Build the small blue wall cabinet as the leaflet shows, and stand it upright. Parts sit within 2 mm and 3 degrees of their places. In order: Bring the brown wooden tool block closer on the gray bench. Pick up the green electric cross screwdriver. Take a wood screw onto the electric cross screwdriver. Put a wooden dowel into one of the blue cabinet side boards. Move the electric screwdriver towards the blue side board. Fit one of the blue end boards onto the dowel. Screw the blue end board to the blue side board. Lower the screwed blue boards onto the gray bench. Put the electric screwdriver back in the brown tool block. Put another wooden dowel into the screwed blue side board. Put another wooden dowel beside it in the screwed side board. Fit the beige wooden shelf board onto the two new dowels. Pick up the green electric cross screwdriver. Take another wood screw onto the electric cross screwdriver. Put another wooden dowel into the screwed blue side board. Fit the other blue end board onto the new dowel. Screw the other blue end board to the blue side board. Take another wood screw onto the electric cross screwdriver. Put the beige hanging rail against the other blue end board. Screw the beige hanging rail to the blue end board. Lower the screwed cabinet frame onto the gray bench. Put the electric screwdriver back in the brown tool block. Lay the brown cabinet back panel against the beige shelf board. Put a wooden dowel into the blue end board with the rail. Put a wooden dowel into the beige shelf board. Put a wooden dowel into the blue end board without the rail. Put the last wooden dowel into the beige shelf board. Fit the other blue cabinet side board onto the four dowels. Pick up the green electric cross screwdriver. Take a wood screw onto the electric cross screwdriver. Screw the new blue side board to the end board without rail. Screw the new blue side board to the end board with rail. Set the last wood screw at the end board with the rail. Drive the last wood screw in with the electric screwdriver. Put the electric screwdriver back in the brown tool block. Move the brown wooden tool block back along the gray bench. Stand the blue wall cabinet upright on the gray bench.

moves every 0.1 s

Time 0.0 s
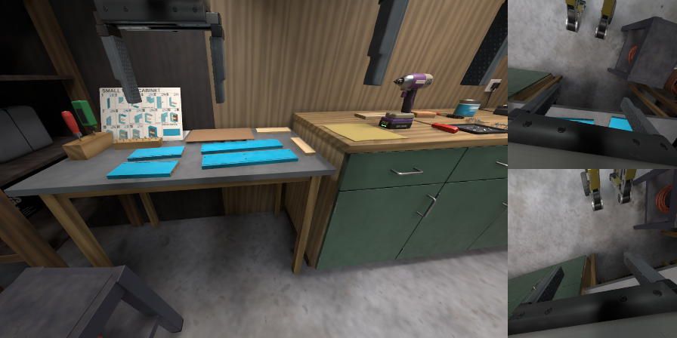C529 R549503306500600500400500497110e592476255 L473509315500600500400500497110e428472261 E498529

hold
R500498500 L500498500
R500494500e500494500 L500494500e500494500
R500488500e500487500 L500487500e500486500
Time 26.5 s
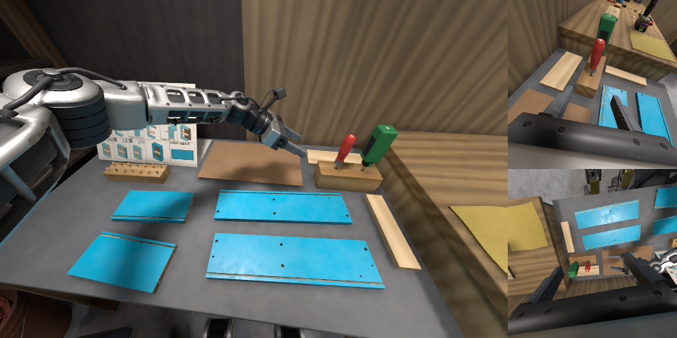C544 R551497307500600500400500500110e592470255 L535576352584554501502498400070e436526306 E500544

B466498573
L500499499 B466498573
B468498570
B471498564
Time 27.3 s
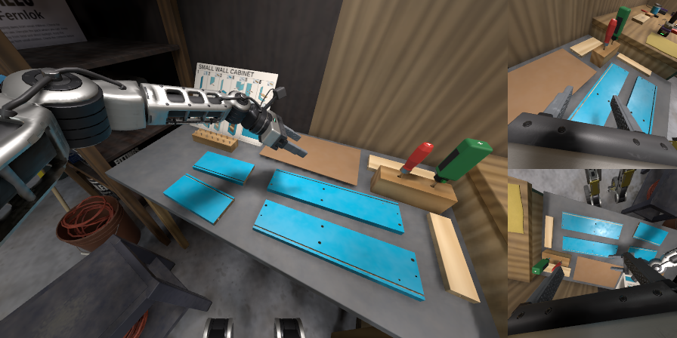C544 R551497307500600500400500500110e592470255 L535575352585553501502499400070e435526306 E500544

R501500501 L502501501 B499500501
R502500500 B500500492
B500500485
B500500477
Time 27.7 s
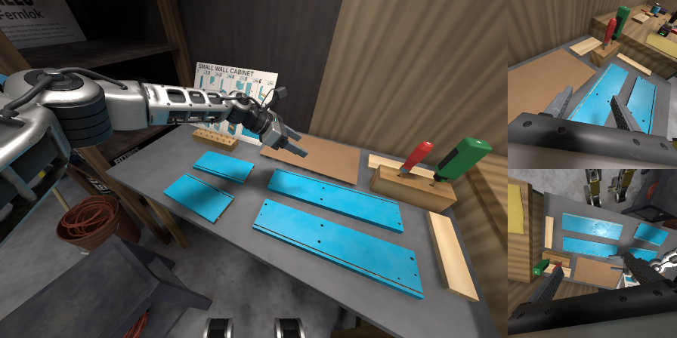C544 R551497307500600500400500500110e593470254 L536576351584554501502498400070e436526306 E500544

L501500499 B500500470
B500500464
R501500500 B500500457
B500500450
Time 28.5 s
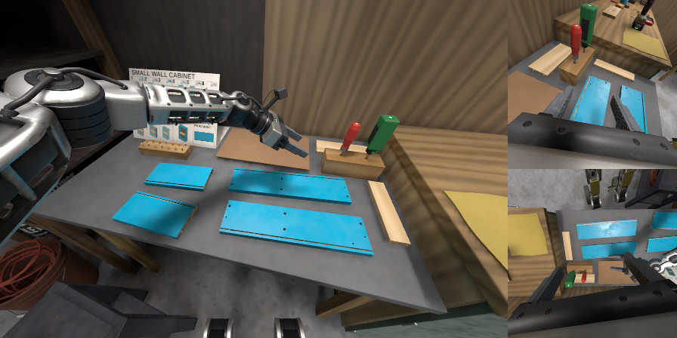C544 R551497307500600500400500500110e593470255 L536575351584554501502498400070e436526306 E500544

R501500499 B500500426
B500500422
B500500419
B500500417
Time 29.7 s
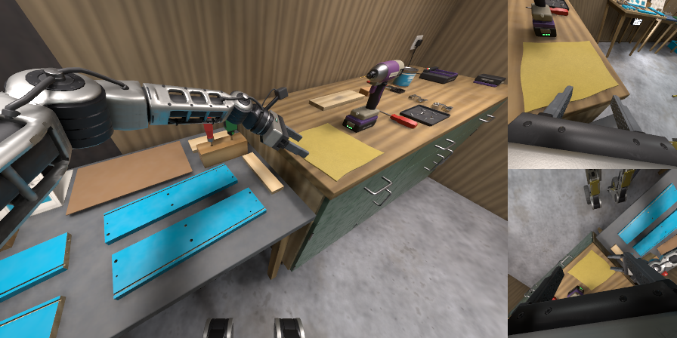C544 R552497307500600500400500500110e594471252 L536576351584554500502498400070e439526308 E500544

B500500426
B500500430
B500500435
B500500440
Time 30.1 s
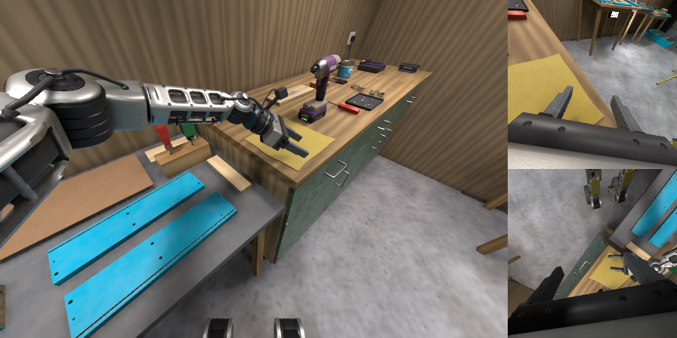C544 R552497307500600500400500500110e593471255 L536576351584554500502498400070e436526306 E500544

B500500445
L499500500 B500500451
B500500457
R499500501 B500500464
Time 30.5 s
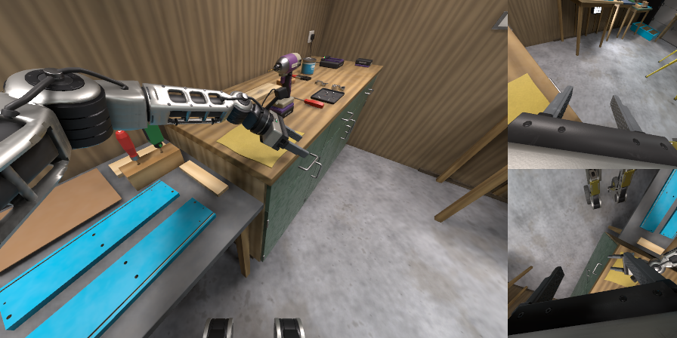C544 R552497307500600500400500500110e593471255 L536576351584554501502498400070e436526306 E500544

B500500471
L499500500 B500500478
B500500485
R499500500 L499500501 B500500492
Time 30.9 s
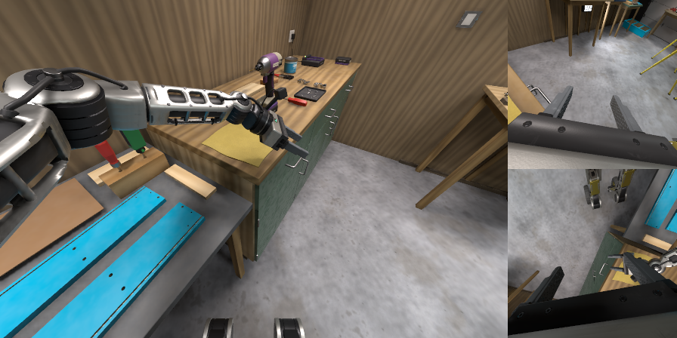C544 R551497307500600500400500500110e593471255 L536576351584554501502498400070e436526306 E500544

hold
hold
hold
hold
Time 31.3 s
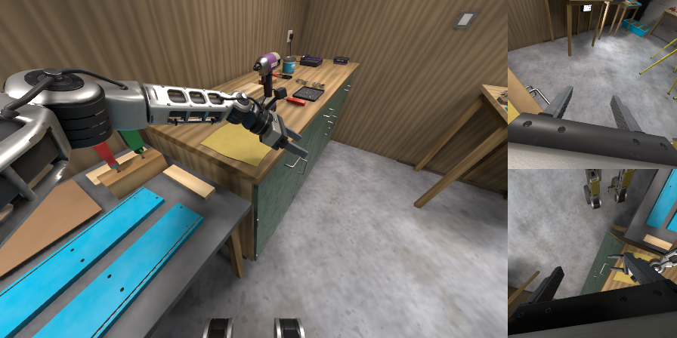C544 R551497307500600500400500500110e592470255 L536576351584554501502498400070e436527306 E500544

L490493500500502503500
L477484499500504507500
L461476500501506510500
L450474500501508513500
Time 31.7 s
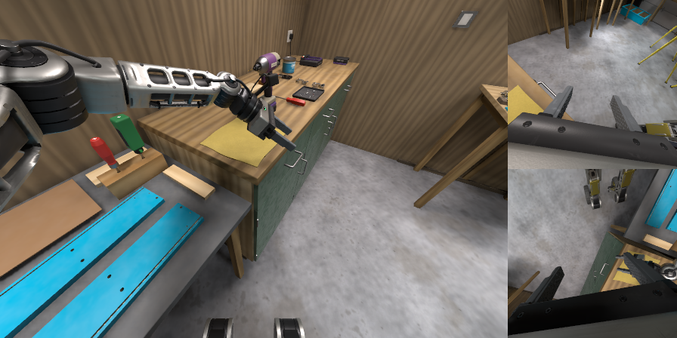C544 R551497307500600500400500500110e592470255 L524568351578562496495499400070e432519305 E500544

L442476502501509514500
L439480502501509514500e482475489
L438483504501508513500
L437485505502507512500
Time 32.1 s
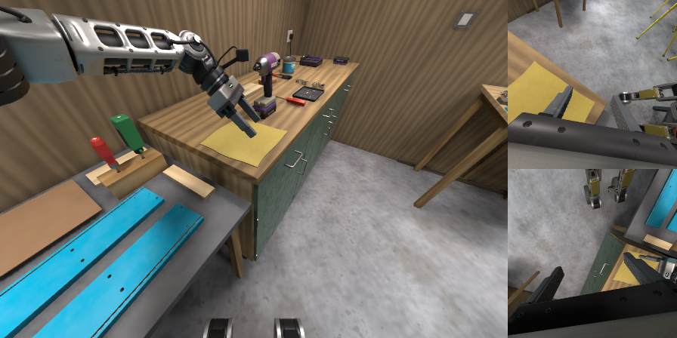C544 R551497307500600500400500500110e592470255 L498560353563576489483499401070e423509300 E500544

L435488505502507512500
L435489506503508512500
L435491507503508512500e490491492
L434493507503507512500e491492493
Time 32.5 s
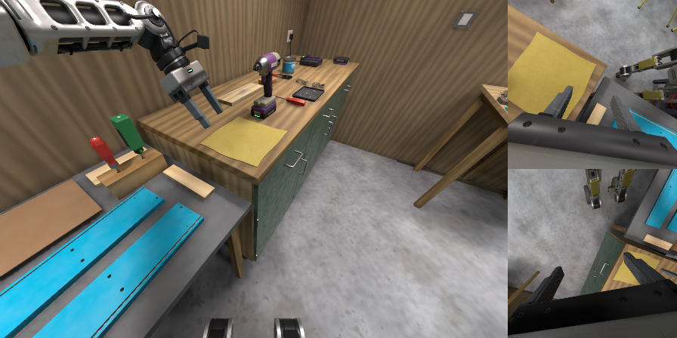C544 R551497307500600500400500500110e593470255 L474556355550585486474500403070e416505296 E500544

L434494507503507512500e492495494
L434495508504508511500e493498496
L434497509504508512500
L434498509505508512500
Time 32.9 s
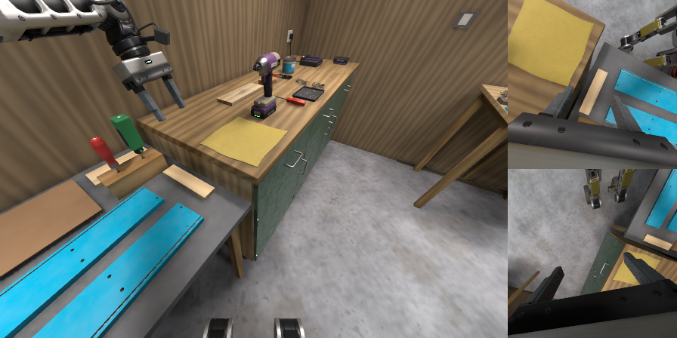C544 R551497307500600500400500500110e593470255 L446553358534593487464500407070e413504294 E500544

L433499510506508513500
L433500510506509514500
L433503511507510515500
L436505512509511515500
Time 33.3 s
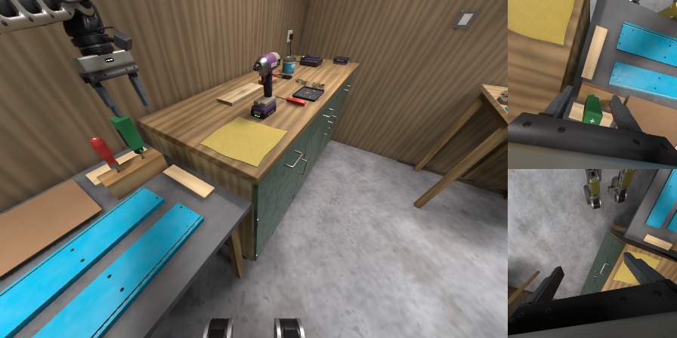C544 R551497307500600500400500500110e592470255 L414553362512599494451500413070e411506294 E500544

L448506511508509513500e492509500
L462506509506506510500
L480505506
L493501503501501502500
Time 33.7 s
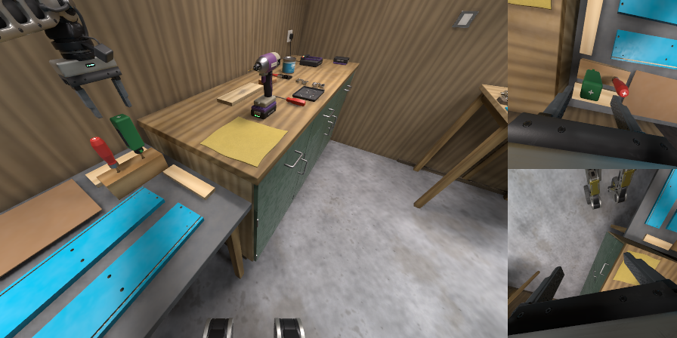C544 R551497307500600500400500500110e593470255 L401555365501600500444500417070e409509294 E500544

L500500501
hold
hold
hold
hold
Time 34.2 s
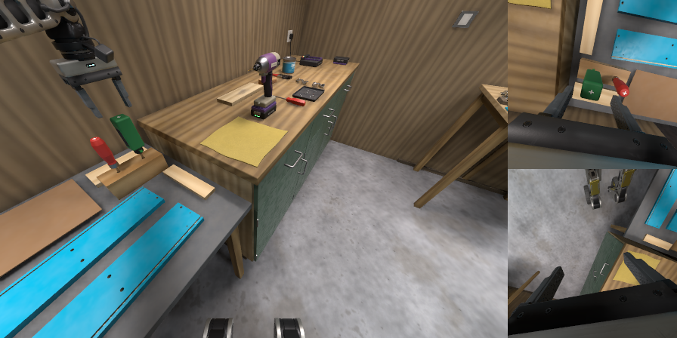C544 R551497307500600500400500500110e592470255 L401555365500600500444500417070e409509294 E500544

L500507501500501500500
L500516502
L500529502500502500500
L499538501
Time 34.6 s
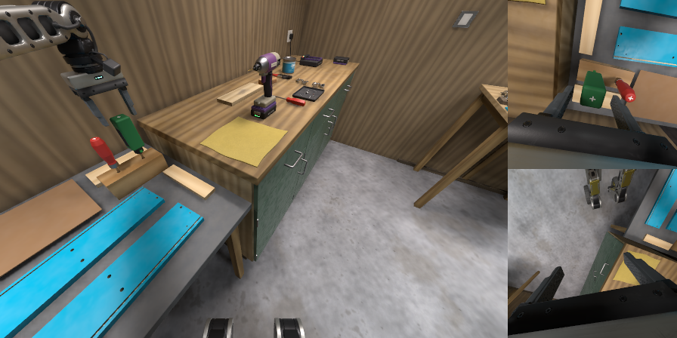C544 R551497307500600500400500500110e592470255 L401564366500600500442500418070e408511294 E500544

L499543500
L500541500
L500530500
L500517500500500500500
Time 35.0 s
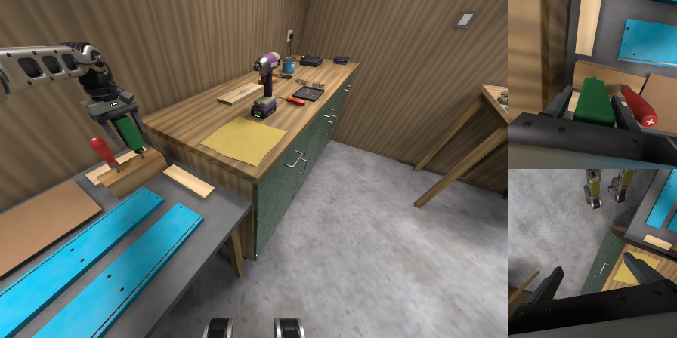C544 R551497307500600500400500500110e593470255 L400578366500600500442500418070e405518294 E500544

L500507500
hold
hold
L500500500500500500460
L500500500500500500460
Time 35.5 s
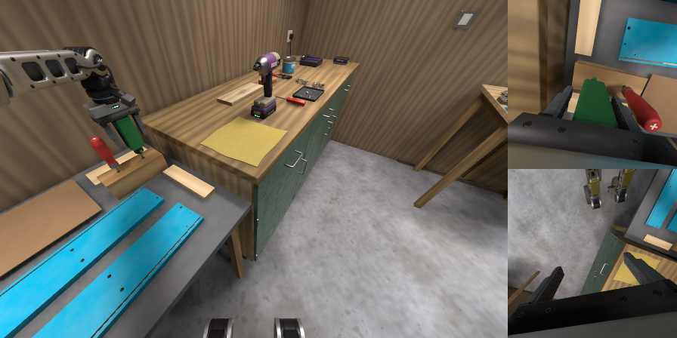C544 R551497307500600500400500500110e592470255 L400580366500600500442500418070e405519294 E500544

L500500500500500500460
L501500500500500500490
L501500501500500500490
L501500501500500500490
